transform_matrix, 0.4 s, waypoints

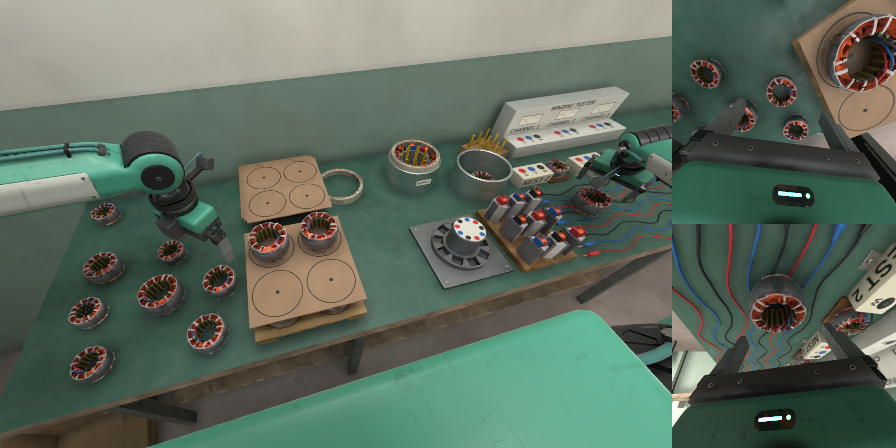R 486 -925 85, 20 -46 -87, 93 38 1, 110. L 512 150 159, 0 1 -100, -67 -74 0, 110. Base. Head -16 50. Camera 129 -23 613, 62 -17 -77, -27 -96 0
right matrix: -0.323 0.926 0.195 0.486 0.806 0.377 -0.457 -0.925 -0.496 0.010 -0.868 0.085; gripper: 0.110
left matrix: 0.742 -0.670 -0.002 0.512 -0.670 -0.742 0.007 0.150 -0.006 -0.004 -1.000 0.159; gripper: 0.110
base: 0.000 0.000 0.000
head: -0.271 0.870

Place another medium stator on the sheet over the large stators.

right matrix: -0.323 0.926 0.195 0.486 0.806 0.378 -0.456 -0.925 -0.496 0.010 -0.868 0.085
left matrix: 0.790 -0.614 -0.003 0.505 -0.614 -0.790 0.010 0.291 -0.009 -0.006 -1.000 0.084
